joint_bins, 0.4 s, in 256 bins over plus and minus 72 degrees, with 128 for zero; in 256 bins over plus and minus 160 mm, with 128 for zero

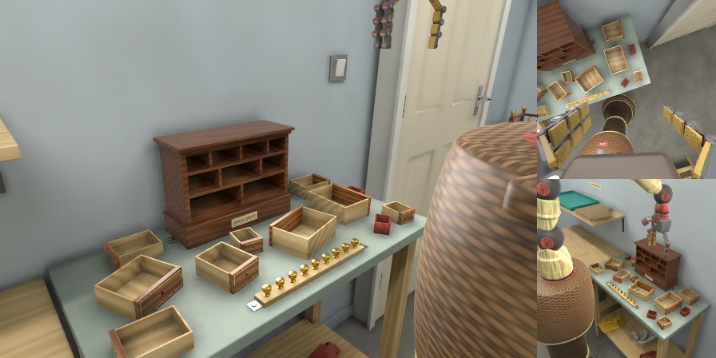R joints 17 7 18 105 0 51 -17, 518 -145 457, 0 0 -100, 0 -100 0, 132. Torso joints 426. Base. Camera -142 471 462, 86 -36 -35, -39 -92 0

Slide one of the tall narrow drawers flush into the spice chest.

128 128 128 128 128 128 128 255 117 128 128 128
